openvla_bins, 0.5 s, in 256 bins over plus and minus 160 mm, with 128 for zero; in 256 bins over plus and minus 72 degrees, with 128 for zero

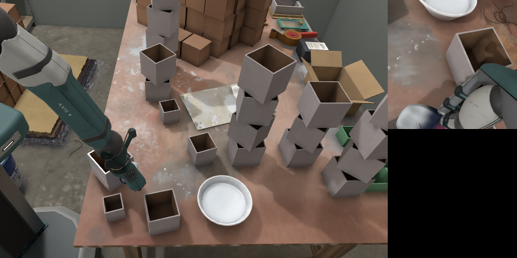R -205 167 947, -33 24 91, 65 76 3, 0, tips 12 37 124, 23 45 124, 5 49 126. Base. Camera 1709, 8 -67 -74

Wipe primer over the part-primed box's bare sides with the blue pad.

139 125 140 128 119 128 0 128 128 128 128 128 128 128 128 128 128 128 128
